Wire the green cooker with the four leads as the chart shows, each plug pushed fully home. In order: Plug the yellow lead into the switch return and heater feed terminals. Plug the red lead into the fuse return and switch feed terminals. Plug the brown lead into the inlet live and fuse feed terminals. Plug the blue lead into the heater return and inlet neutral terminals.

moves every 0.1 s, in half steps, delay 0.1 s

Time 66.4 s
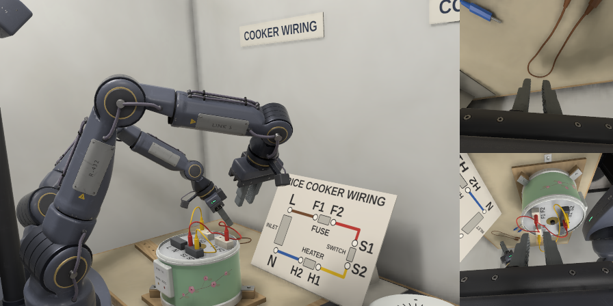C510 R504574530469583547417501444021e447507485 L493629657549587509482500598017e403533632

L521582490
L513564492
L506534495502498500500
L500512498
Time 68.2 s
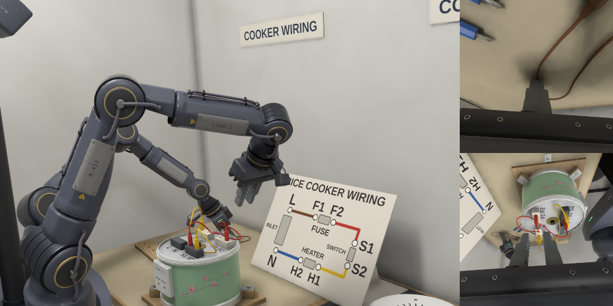C510 R504574530469583547417501444021e447507485 L497644655549587510481500598000e411542633

R479494510500506500506 L497430494500500498500
R475492511500506500500 L495412491502500496500
R469490514500506500509 L492396487501500494500
R468492516500506500500 L490388481501500494500
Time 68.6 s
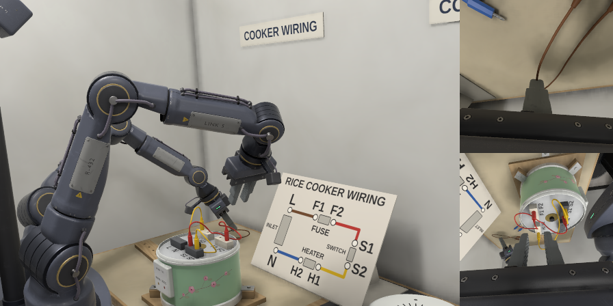C510 R500574532471583548415500447027e443505484 L497631654550586510481500598000e406534631

R468492516500506500500 L490392479501498494500e453450477
R470492516500506500500 L489390477501498494500e453452475
R468492516500506500505 L487392477
R468492516 L485390474501500494500
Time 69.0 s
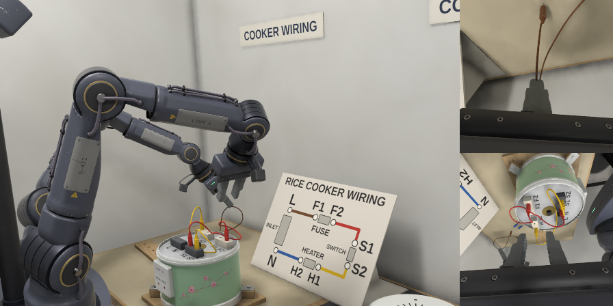C510 R494572535473583549413500451030e438503481 L495609650554583511480500598000e396522625

R468492516502504500503 L485392472501500494500
R468492516502506500500 L483394472501498494500
R468492516500506500500 L485392472501498494500
R468492516500506500500 L482394468501500494500
